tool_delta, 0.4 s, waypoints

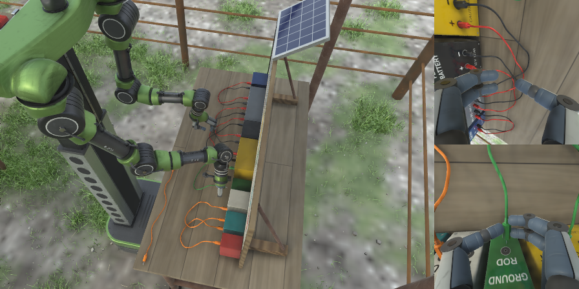R 24 1346 658, 2 100 10, 11 -10 99, 6, tips 0 -12 127, 12 10 131, -12 11 131. L -38 1276 950, 41 91 -6, -89 41 18, 25, tips 0 22 129, 12 -20 130, -12 -20 130. Base. Camera 2248, 0 83 56, 100 0 0

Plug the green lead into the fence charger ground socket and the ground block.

R489497500499500501494t500507496i500493496m500491495 L499500500500500501501t500500500i500499500m500499500 B500501500
